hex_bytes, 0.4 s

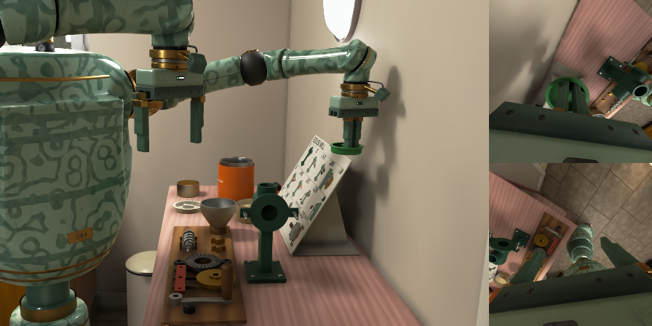R -123 153 875, 0 100 0, -64 0 -77, 110. L 266 222 1244, 0 100 0, -93 0 -38, 8. Base. Camera 530, 0 21 98, 100 -2 0

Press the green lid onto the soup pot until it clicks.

7FF7FC800800800800000800800800800800800FFF5F3A55A7E
